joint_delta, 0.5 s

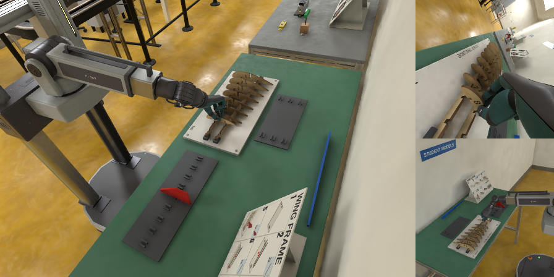R joints -6 79 69 40 -58 -105, 655 164 58, 39 -3 -92, 4 100 -1, 2, tips 14 39 122, 23 55 121, 6 56 123, -8 29 64, -17 31 57. Torso joints 714. Base. Camera 1014 -538 794, -36 57 -74, 90 41 -12

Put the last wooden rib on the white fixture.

R502500500502499497498t501510496i499495499m500494497r500500499l500500501 B500500500
